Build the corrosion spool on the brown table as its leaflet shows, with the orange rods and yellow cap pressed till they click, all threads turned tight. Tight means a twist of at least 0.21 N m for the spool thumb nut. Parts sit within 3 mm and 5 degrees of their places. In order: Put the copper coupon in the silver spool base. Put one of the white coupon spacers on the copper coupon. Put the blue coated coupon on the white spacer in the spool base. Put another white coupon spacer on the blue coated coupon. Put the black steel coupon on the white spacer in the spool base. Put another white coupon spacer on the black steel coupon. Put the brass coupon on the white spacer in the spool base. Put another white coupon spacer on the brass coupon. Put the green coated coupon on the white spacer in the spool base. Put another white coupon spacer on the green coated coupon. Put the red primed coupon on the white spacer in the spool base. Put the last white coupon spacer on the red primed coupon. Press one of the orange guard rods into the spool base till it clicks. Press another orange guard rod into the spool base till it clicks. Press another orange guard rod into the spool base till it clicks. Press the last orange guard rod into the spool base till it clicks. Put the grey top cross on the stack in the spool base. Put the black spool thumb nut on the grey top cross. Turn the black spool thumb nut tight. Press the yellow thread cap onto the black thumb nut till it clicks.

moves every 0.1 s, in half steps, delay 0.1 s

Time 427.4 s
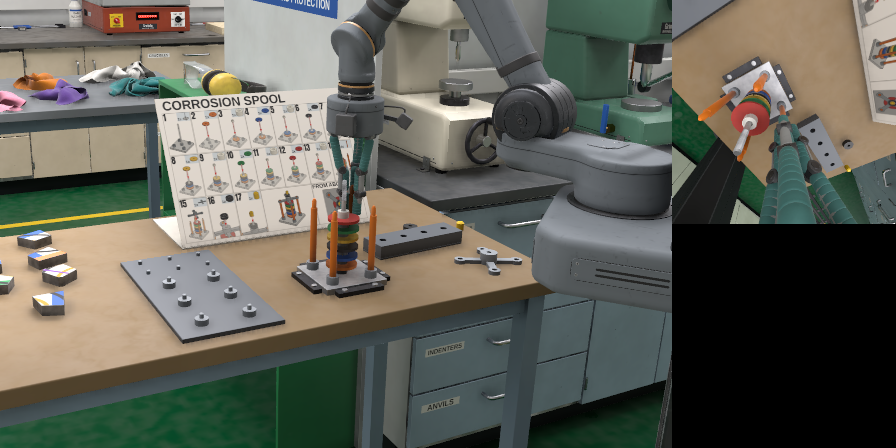C519 R510619629500600500430500572010e546505606

R500510500
R500514500
R500518500
R500520500
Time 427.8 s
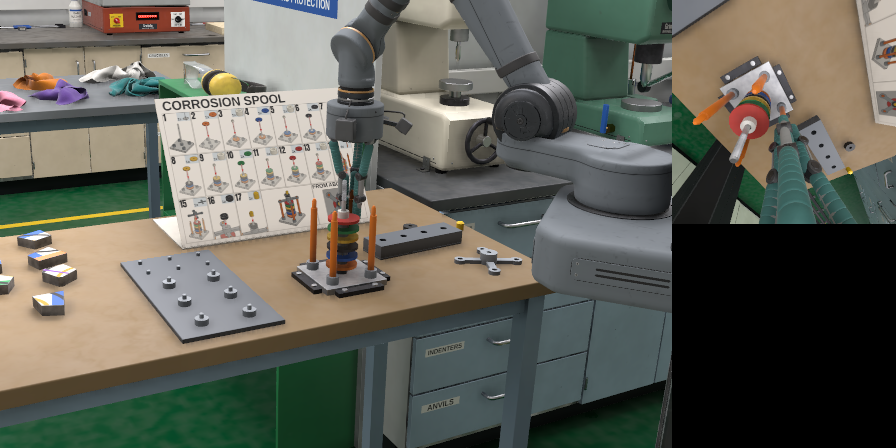C519 R510622629500600500430500572010e544506607

R500518500
R500520500
hold
R500522503
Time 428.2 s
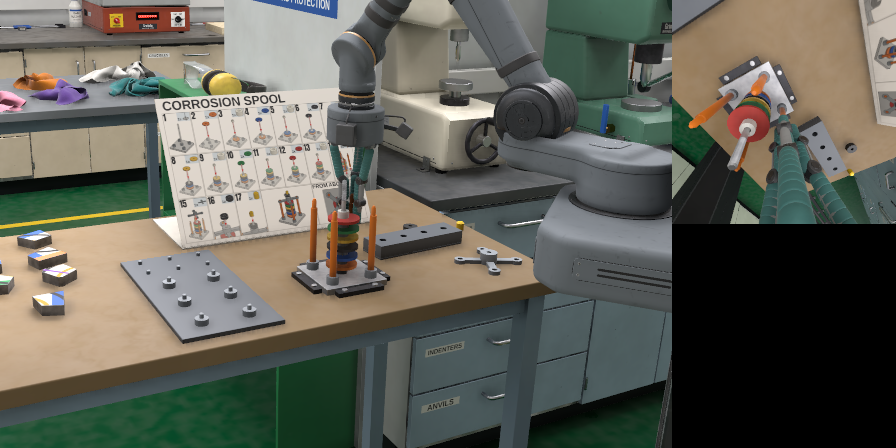C519 R510623629499600501430499572010e544506607

hold
hold
R500510500
R500500500
R500496500
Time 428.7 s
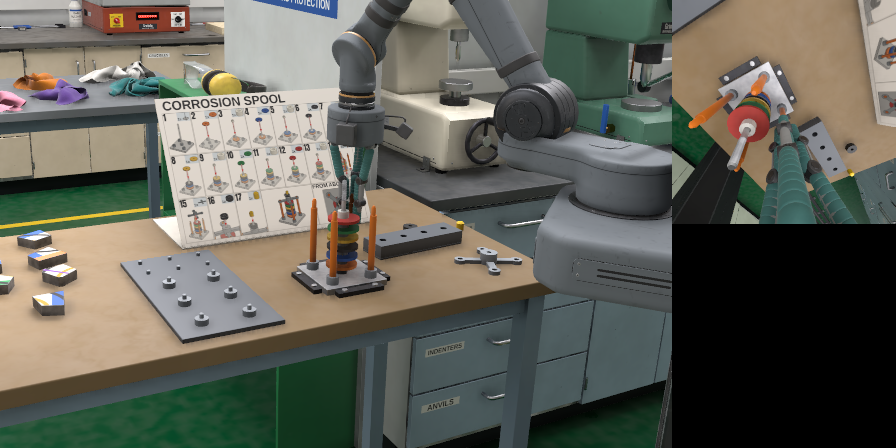C519 R510623629499600501430499572010e544506607

hold
hold
R500494500499500498540
R500494500499500498540
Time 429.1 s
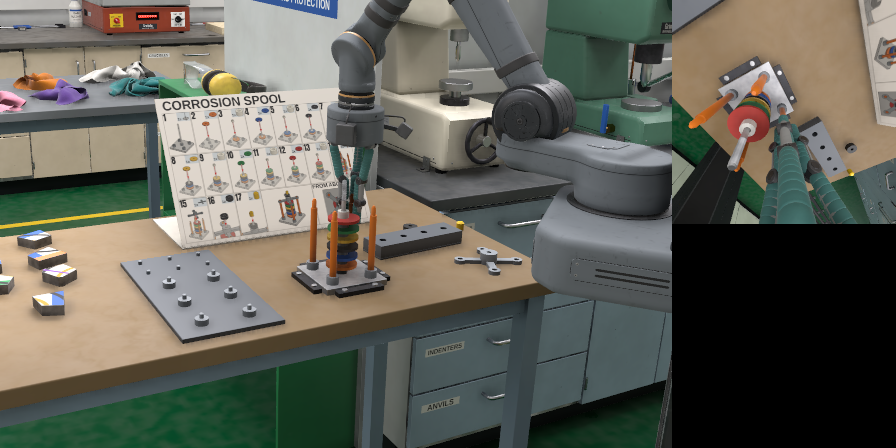C519 R510623629499600500430499572010e544506607

R500492500499500498540
R501492502499502498540
R500482500500510500540
R500466500500518500537
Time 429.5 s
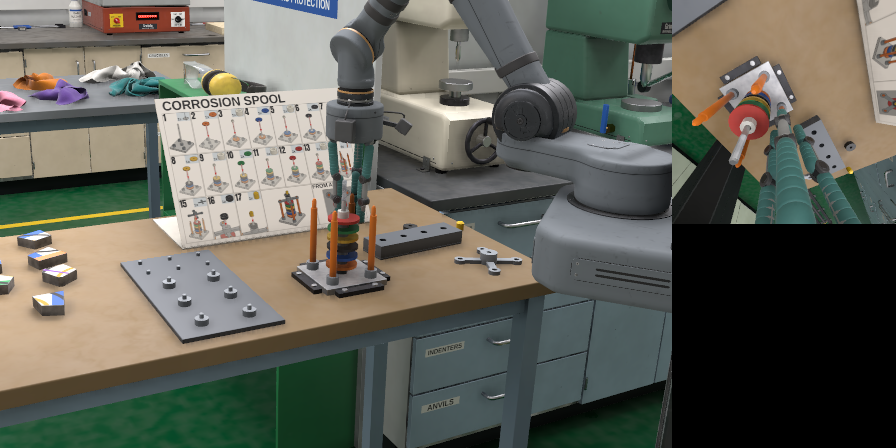C519 R510621630500600500431500573034e544506607

R503448498500526500500
R506438501500532500500
R512444503499536498500
R522458504499538498500
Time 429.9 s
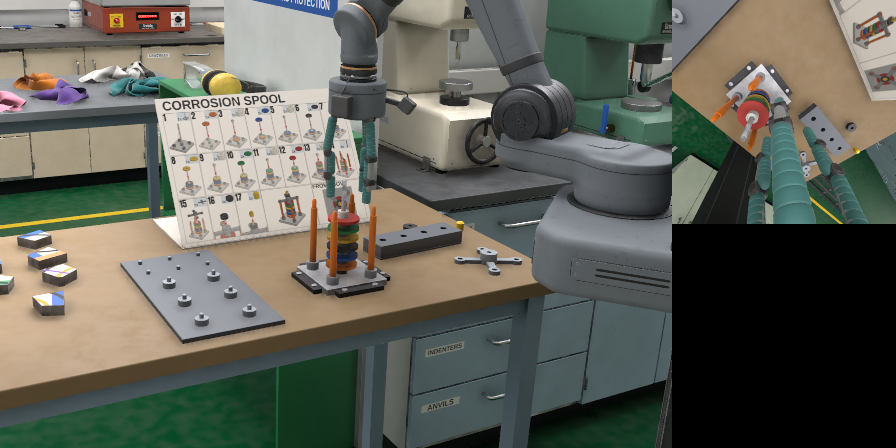C519 R511609630499600501448499585066e550502603

R531476505499538498500
R542492507499536498500
R553510509500536500500
R560524511500538500500
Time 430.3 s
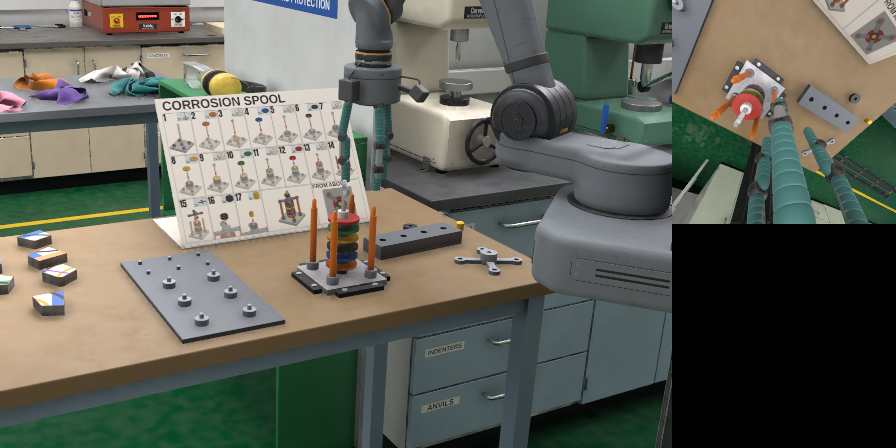C519 R520606631500600500477500597066e558498601

R565532512499538498500
R568536513499536498500
R568536513502536499500
R570536512502536499500
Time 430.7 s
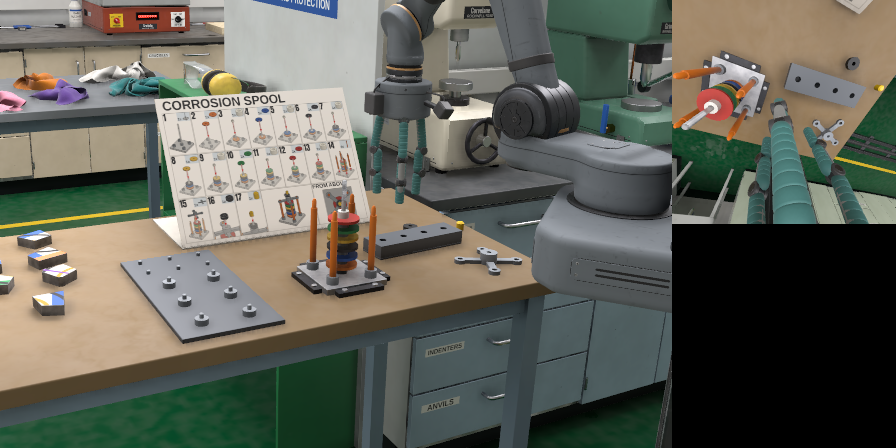C519 R533612633500600500501500600066e562498603

R570536512500536500500
R569538514499536498500
R569538514500538497500
R568538513502536499500
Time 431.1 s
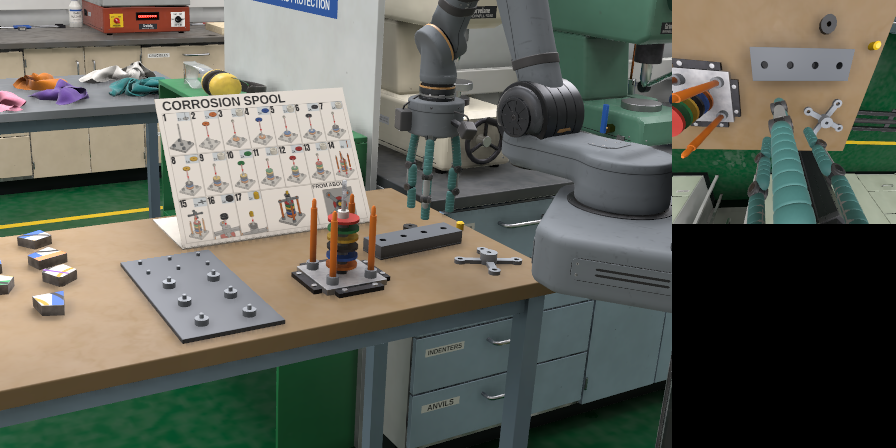C519 R547620636500600500528501596066e566498608

R567538511502536499500
R565538512500536500500e515514541
R564538513500536500500e512520538
R564540511500536497500e515522538
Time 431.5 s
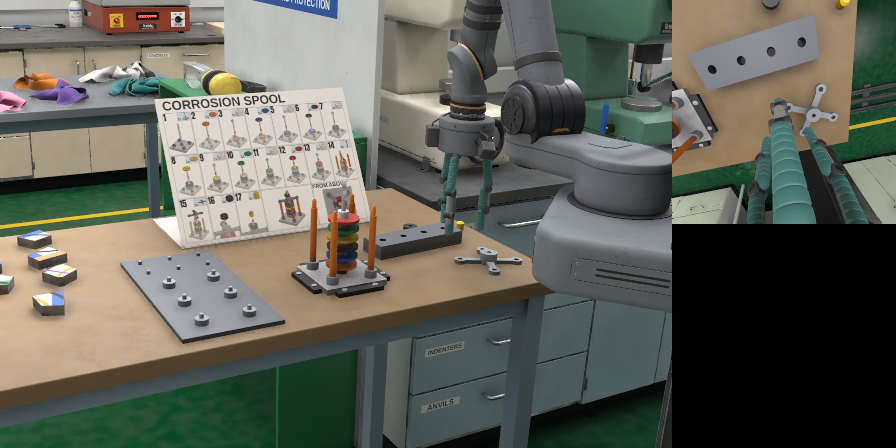C519 R564630639499600500556501583066e571501619

R561538510500532497500e521526536
R554532510502528499500e524524527
R539522506502520499500e520518518
R522514504500512497500e509512513
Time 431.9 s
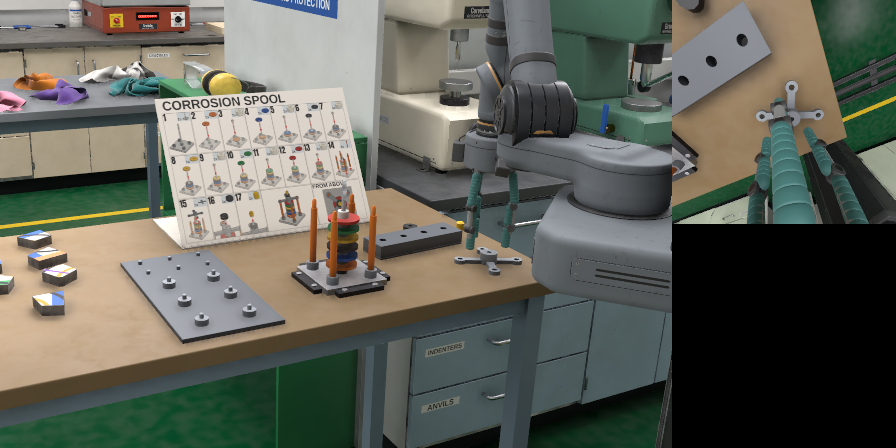C519 R574636641499600500571501570066e575505624

R511506502499506498500e504508502
R504502502e499504496
Re497502492
hold
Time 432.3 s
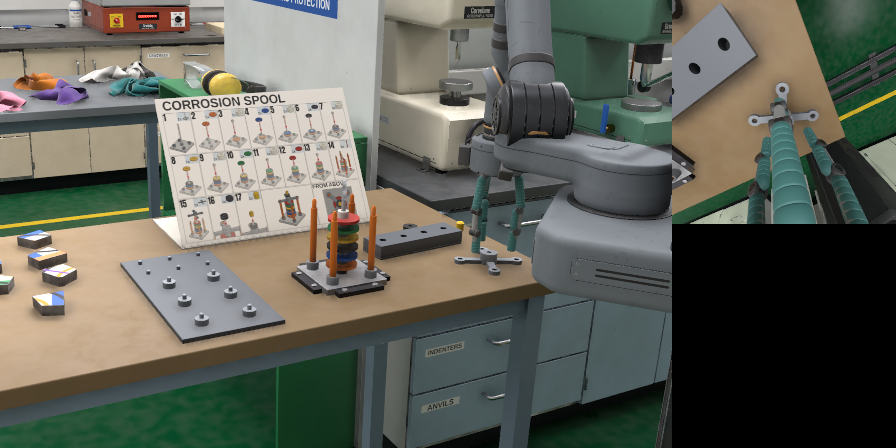C519 R576638641500600499574501567066e577507626

hold
hold
R500520500502500499460
R500536500502500499460e494530519
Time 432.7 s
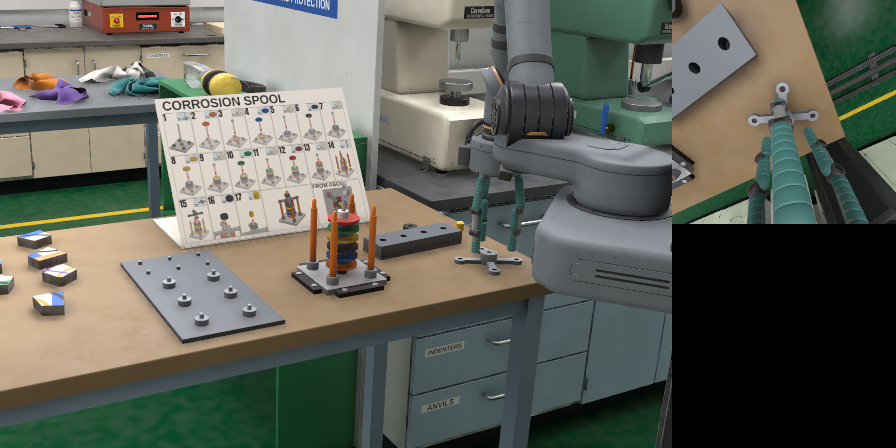C519 R576638641500600500574500568066e577507625

R500528500500500500460e497524512
R500508500500500500463
hold
hold
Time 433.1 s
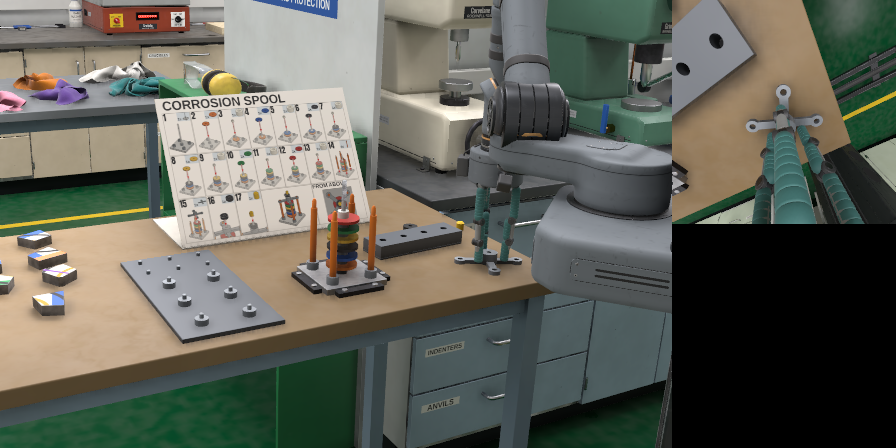C519 R576643641500600500574500567039e576512628

hold
hold
hold
R500498500500500500493
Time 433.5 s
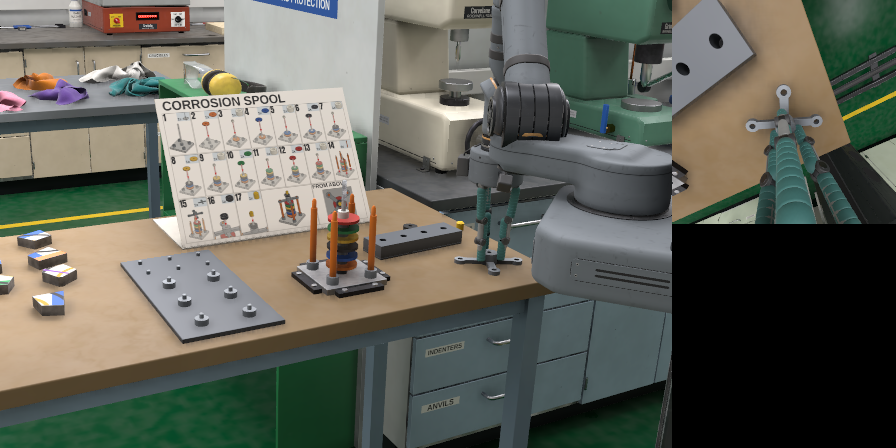C519 R576643641500600500574500567029e576512628

R490480497500504500504e490486468
R474458491500506500500e476472439
R448444483500510500500e459468419
R428442475500512500500e449470411
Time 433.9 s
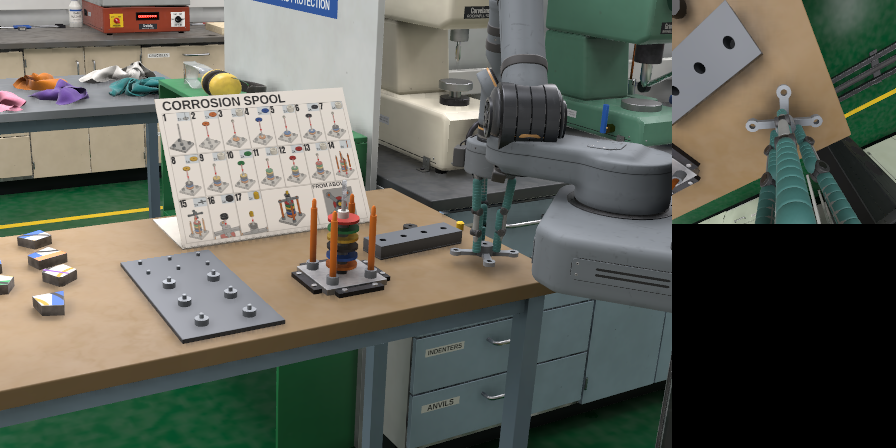C519 R571635640500600500577500564029e571507617

R417442473500512500500
R413442471500512500500
R415444470498512501500
R416444472498512501500
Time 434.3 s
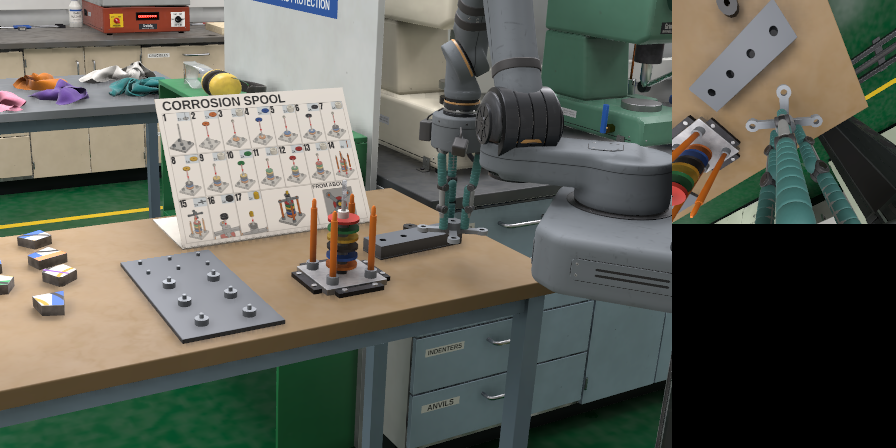C519 R553622634500600501583499556029e561501600

R414442473498512501500
R413442471498512501500
R413442471500512500500
R413442471500512500500
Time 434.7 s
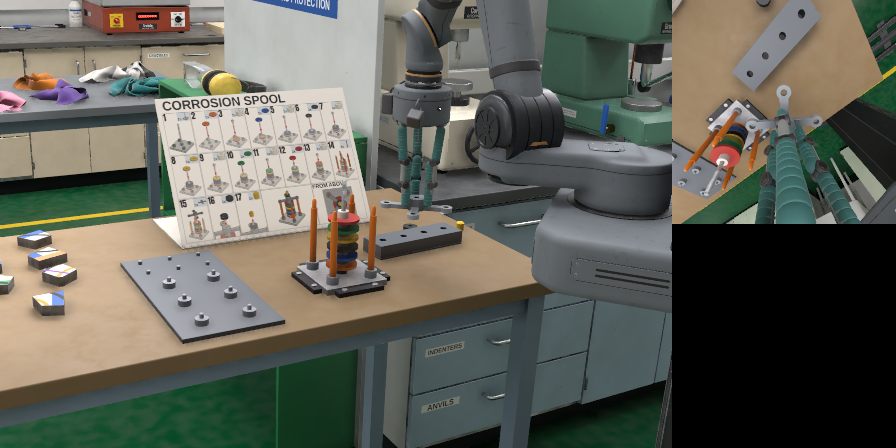C519 R537611628500600500587500550029e557499590

R416444472498512501500
R417446473498512501500
R428454478498510501500
R443464482498508501500
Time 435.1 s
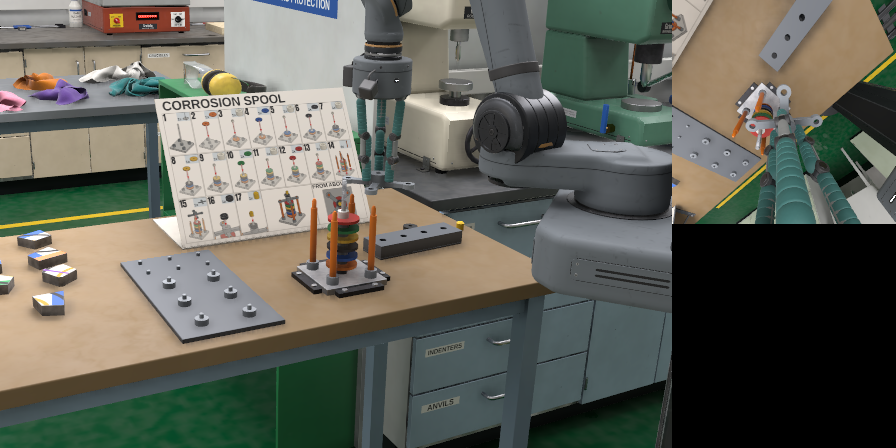C519 R517598622501600500591499541029e551498581

R463476490
R482488496501502502500
R494496499
R497498500
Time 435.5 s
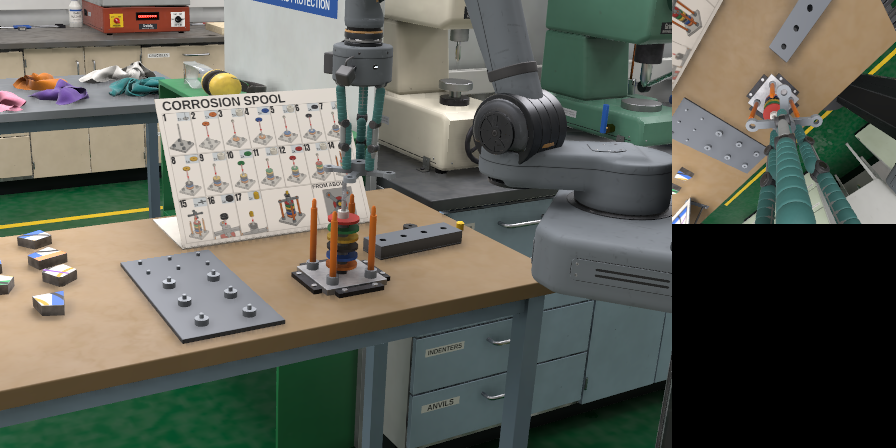C519 R512595620500600500592500539029e549499580

hold
hold
hold
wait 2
R489500491
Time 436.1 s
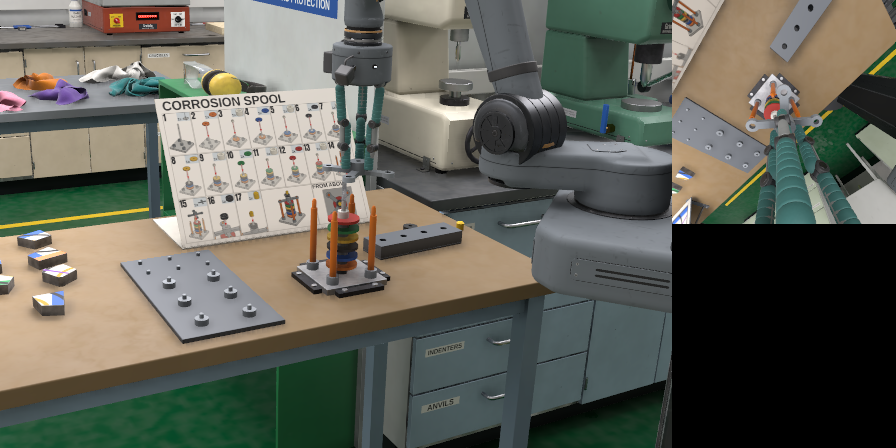C519 R512594620500600500592500539029e549499580

R477502485500498500500
R473502483500496500500
R477504485
R487504492
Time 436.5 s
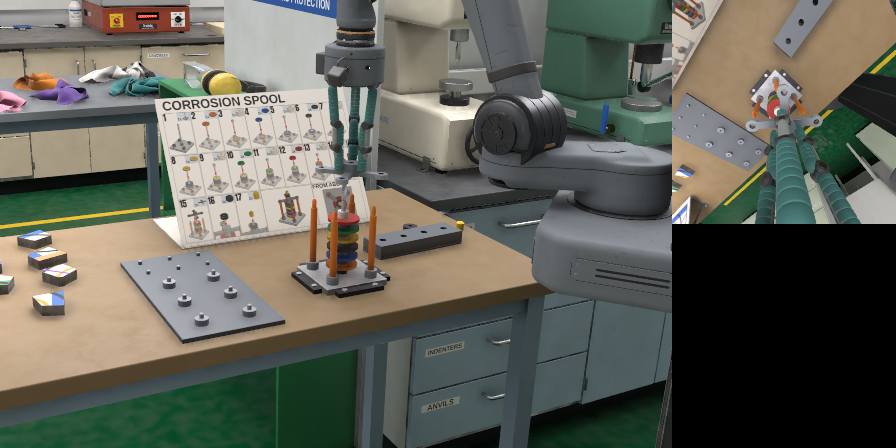C519 R508595617500600500592500540029e547499580

R495504496
R499504498
R500506500
R500506500
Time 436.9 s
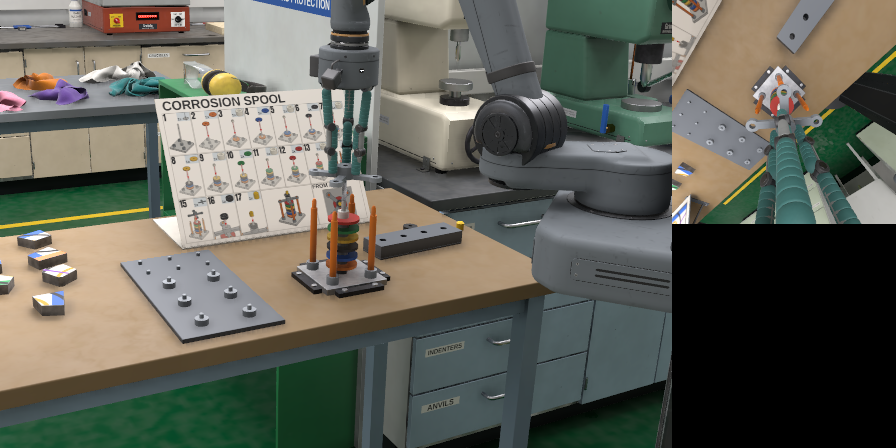C519 R506596617500600500592500540029e546500580

R500508500
R500510500
R500514500
R500520500
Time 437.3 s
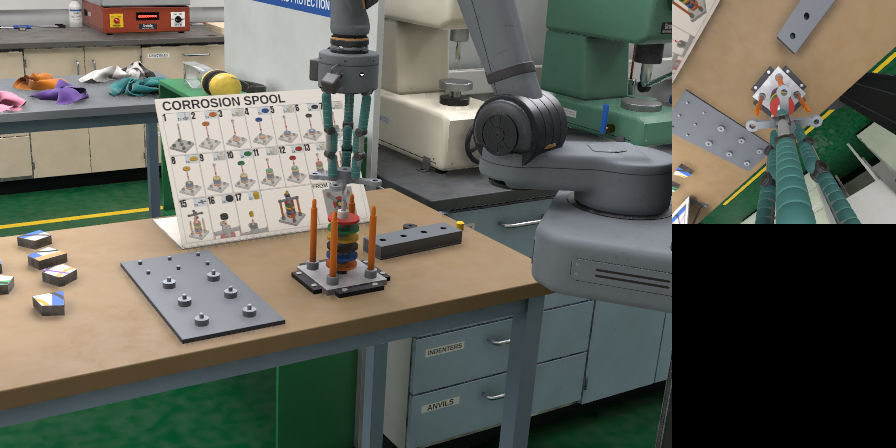C519 R506598617500600500592500540029e545500580

R500526500
R500530500
R500532500
R500530500
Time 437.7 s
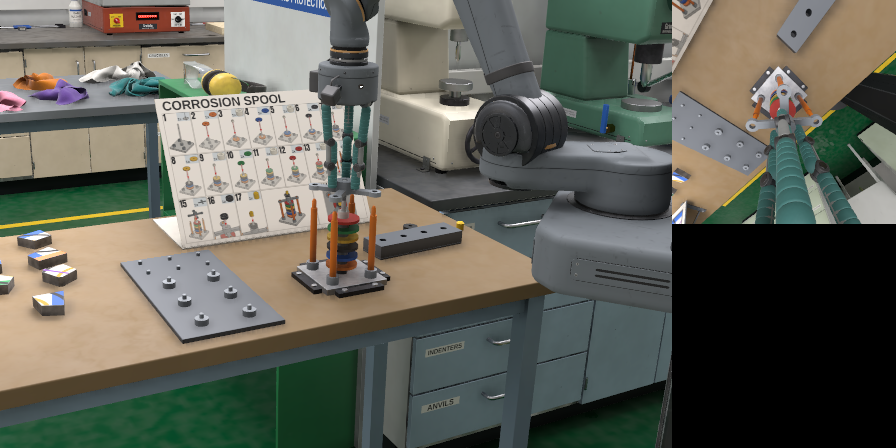C519 R506604617500600500591500540029e543502582

R502530499
R502526499
R500520500
R500510500
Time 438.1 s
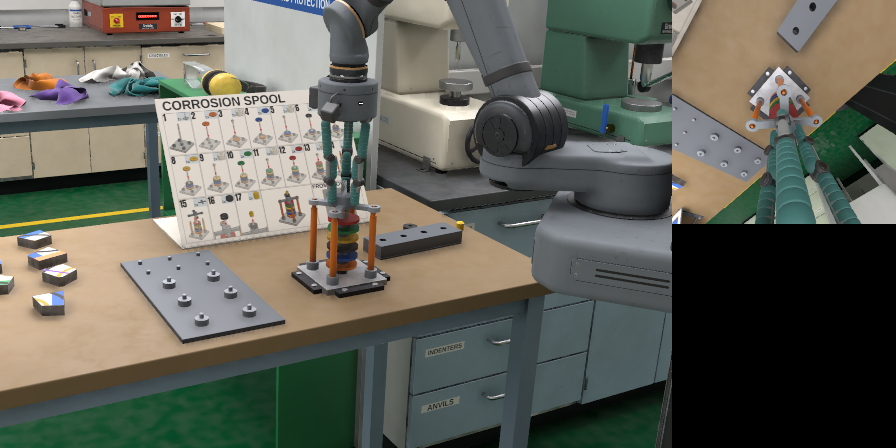C519 R506610617500600500592500540029e542503583

hold
R500502500
hold
R500502500500498500535
hold
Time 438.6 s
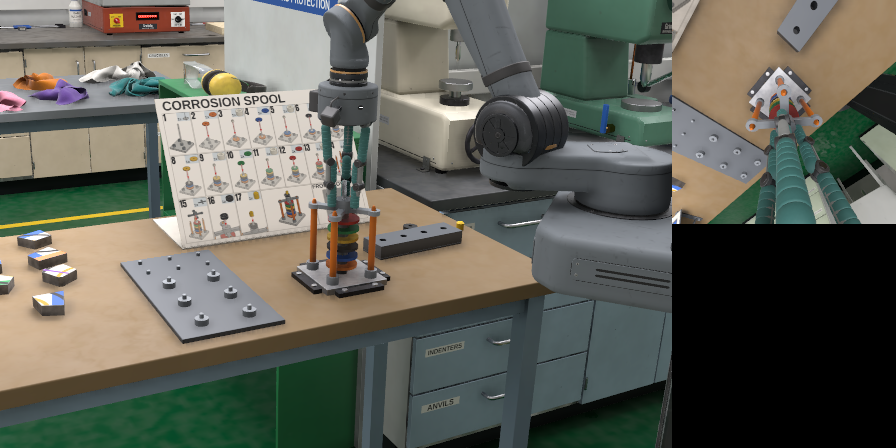C519 R506611617500600500592500540029e541503583

R500500500
R500496500
R500492500
R501474504500496500500
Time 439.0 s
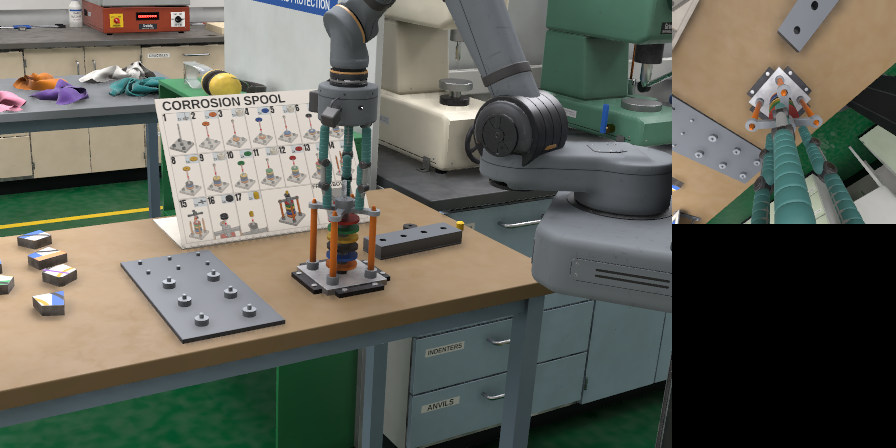C519 R506611616500600500591500541053e541503583

R505456511500490500500
R520452535500484500500
R534462562500478500500
R544484582499478498500
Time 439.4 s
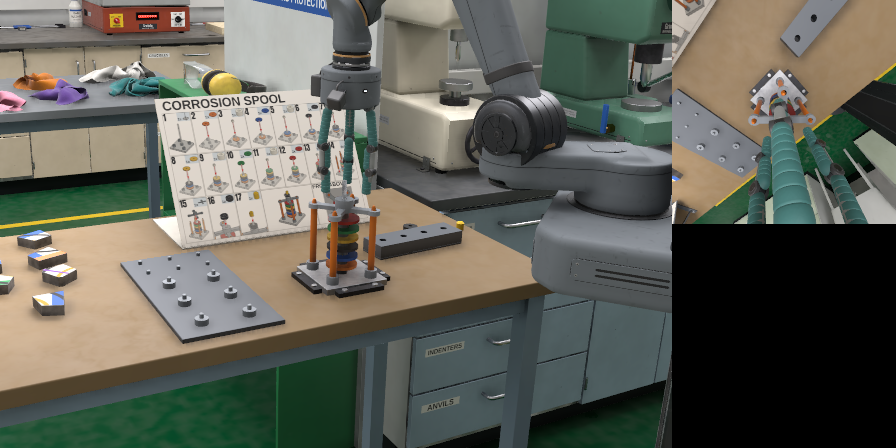C519 R508603620500600501588500547064e545501583

R548508591499480498500
R549518593498482501500
R548518591500482500500
R551524589500482500500
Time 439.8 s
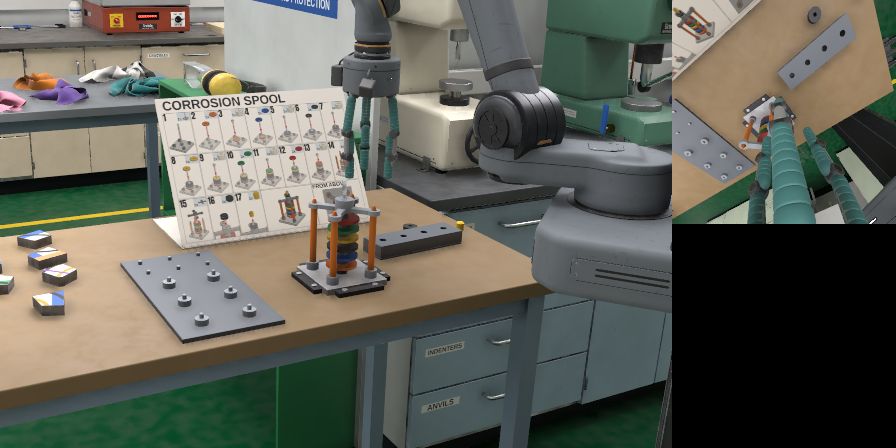C519 R518602638500600500580500560064e549502596

R547532587501482502500
R546542585501482502500
R543550580503480500500
R541560574503480500500
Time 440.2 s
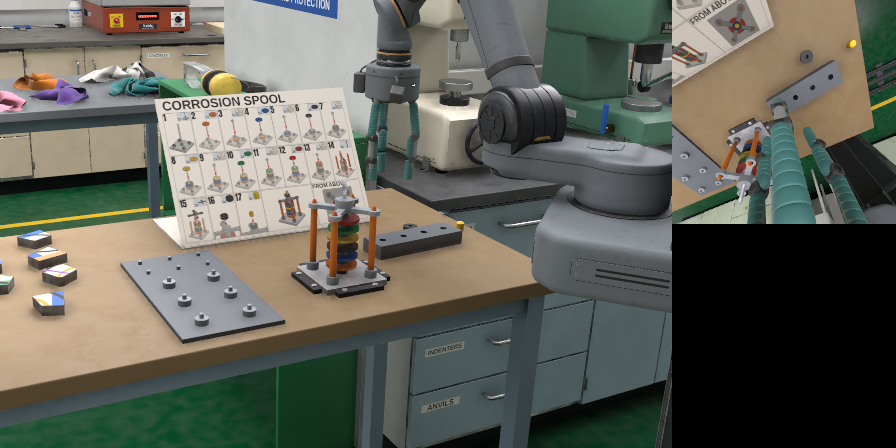C519 R529609657500600499571501571064e552507612

R536570568503482500500
R533578560503482500500
R530582555501482502500
R527576547501484502500
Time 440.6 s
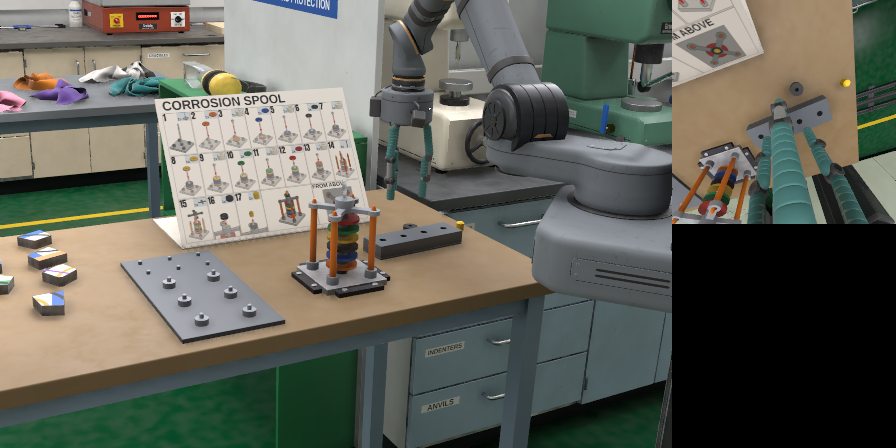C519 R538626673500600499558500581064e555519631

R522564541503486500500
R513546528503490500500
R506528515
R502512506503498500500
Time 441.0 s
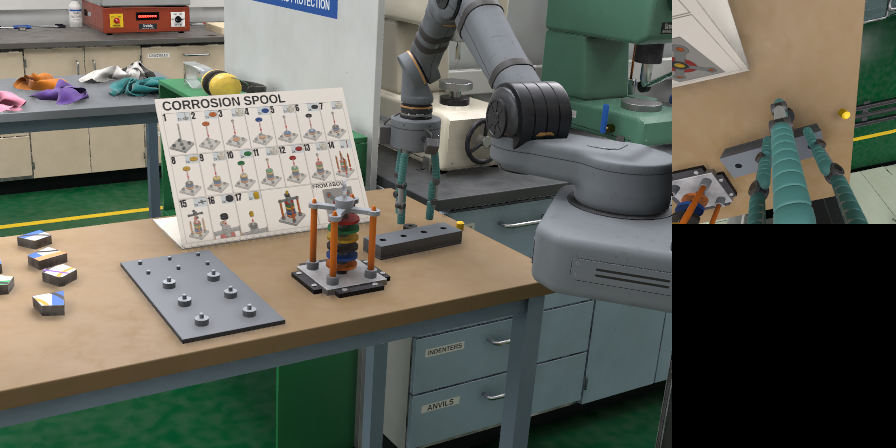C519 R542638680500600499550501586064e556527639

hold
hold
R500500500
R500504500500500500460
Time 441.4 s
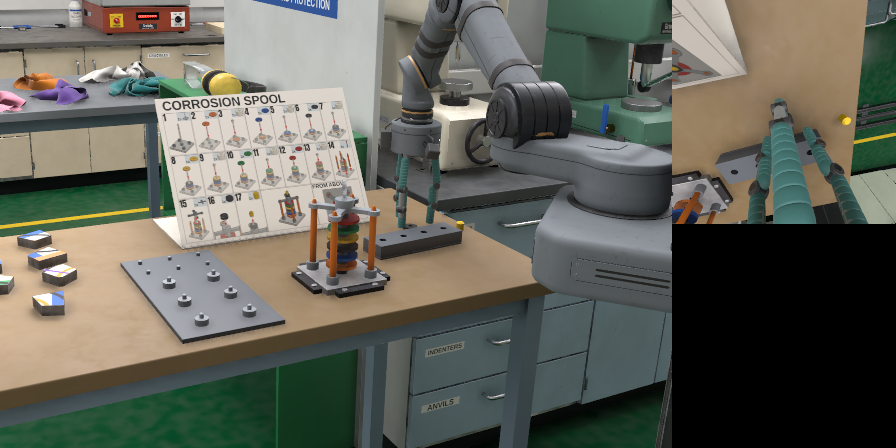C519 R542639681500600500550500587064e556527639

R501520502500500500460
R501534502500500500460e494528509
R501528502500500500460
hold
